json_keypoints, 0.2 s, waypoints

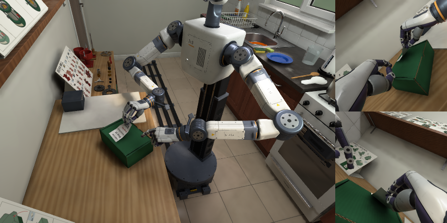R 555 -13 988, 75 7 -66, 66 4 75, 0, tips 16 43 123, 21 53 125, 2 51 124, -11 46 119, -27 49 110. L 525 164 971, 31 -31 -90, -62 65 -44, 0, tips 33 -78 94, 29 -110 122, 5 -40 64, -10 -38 59, -22 -37 54. Base. Camera 886 635 1654, -52 -57 -64, -77 64 5
{"right": {"points": [464.6, -21.9, 1067.2, 548.1, -13.9, 980.8, 561.2, -13.0, 995.8], "thumb": [15.8, 43.1, 123.1], "index": [21.5, 52.8, 125.0], "middle": [2.3, 50.6, 124.4], "ring": [-11.3, 45.9, 119.2], "little": [-27.4, 49.2, 109.6]}, "left": {"points": [487.6, 201.7, 1079.1, 518.3, 170.6, 966.9, 530.8, 157.7, 975.7], "thumb": [32.5, -78.2, 94.4], "index": [29.0, -110.1, 121.6], "middle": [5.5, -40.0, 64.2], "ring": [-9.7, -38.1, 58.9], "little": [-21.9, -37.3, 54.5]}, "base": [0.0, 0.0, 0.000]}

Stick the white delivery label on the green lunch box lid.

{"right": {"points": [464.5, -21.8, 1067.4, 547.9, -13.8, 981.0, 561.1, -12.9, 996.0], "thumb": [11.8, 70.2, 108.1], "index": [18.9, 32.0, 114.0], "middle": [5.3, 38.4, 116.5], "ring": [-11.9, 46.7, 119.5], "little": [-27.4, 50.0, 109.6]}, "left": {"points": [487.5, 201.1, 1079.0, 518.3, 170.0, 966.8, 530.8, 157.1, 975.6], "thumb": [33.0, -77.8, 94.3], "index": [29.0, -110.0, 121.6], "middle": [5.5, -39.4, 64.5], "ring": [-9.7, -38.1, 58.8], "little": [-21.8, -37.3, 54.4]}, "base": [0.0, -0.1, 0.000]}
